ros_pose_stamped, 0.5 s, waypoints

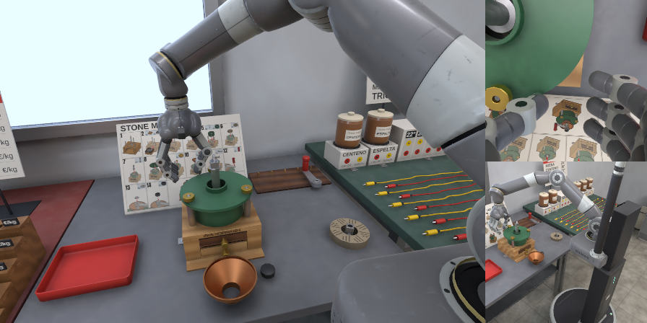R 614 386 184, 0 0 -100, -6 100 0, 41, tips 0 -31 175, 30 32 178, 0 33 178, -30 32 178. Base. Camera -80 323 533, 89 -13 -44, -16 -99 -3
pose: {position: {x: 0.6142, y: 0.3859, z: 0.1842}, orientation: {x: 0.028, y: -1.000, z: 0.002, w: 0.002}}
gripper: {position: 0.0410}
thumb: {thumb_x: 0.0000, thumb_y: -0.0314, thumb_z: 0.1748}
index: {index_x: 0.0303, index_y: 0.0324, index_z: 0.1780}
middle: {middle_x: 0.0000, middle_y: 0.0329, middle_z: 0.1780}
ring: {ring_x: -0.0303, ring_y: 0.0325, ring_z: 0.1780}
base: {forward: 0.0000, left: 0.0000, turn_left: 0.000}

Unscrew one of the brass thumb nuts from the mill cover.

pose: {position: {x: 0.5905, y: 0.3421, z: 0.1859}, orientation: {x: 0.029, y: -1.000, z: 0.000, w: 0.000}}
gripper: {position: 0.0440}
thumb: {thumb_x: 0.0000, thumb_y: -0.0341, thumb_z: 0.1761}
index: {index_x: 0.0303, index_y: 0.0330, index_z: 0.1780}
middle: {middle_x: 0.0000, middle_y: 0.0330, middle_z: 0.1780}
ring: {ring_x: -0.0303, ring_y: 0.0325, ring_z: 0.1779}
base: {forward: 0.0002, left: 0.0000, turn_left: -0.001}
